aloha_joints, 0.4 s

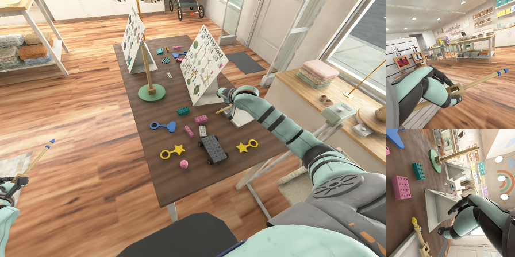R joints 20 52 -11 98 39 -57 17, 569 -421 137, 34 -40 -85, 92 34 20, 22, tips 13 15 104, 13 62 105, 5 37 62. L joints 3 29 -2 117 11 -75 107, 494 370 121, 58 -14 -80, -51 -83 -23, 12, tips 14 -23 105, 14 -56 105, 5 -38 53. Torso joints 239. Base. Head -25 46. Camera 132 -34 636, 53 -29 -80, -41 -91 5
[0.056, 0.507, -0.034, 2.047, 0.185, -1.311, 1.859, 0.14, 0.014, -0.023, 0.105, 0.014, -0.056, 0.105, 0.005, -0.038, 0.053, 0.344, 0.902, -0.187, 1.717, 0.675, -1.001, 0.293, 0.27, 0.013, 0.015, 0.104, 0.013, 0.062, 0.105, 0.005, 0.037, 0.062, 0.239, 0.000, 0.000, 0.000, -0.431, 0.803]

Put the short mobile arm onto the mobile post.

[0.055, 0.507, -0.033, 2.048, 0.185, -1.311, 1.859, 0.00, 0.015, -0.036, 0.101, 0.015, -0.044, 0.101, 0.005, -0.037, 0.053, 0.529, 0.853, -0.260, 1.295, 0.577, -0.993, 0.229, 0.30, 0.013, 0.015, 0.105, 0.013, 0.065, 0.106, 0.006, 0.037, 0.062, 0.239, 0.000, 0.000, 0.000, -0.431, 0.803]
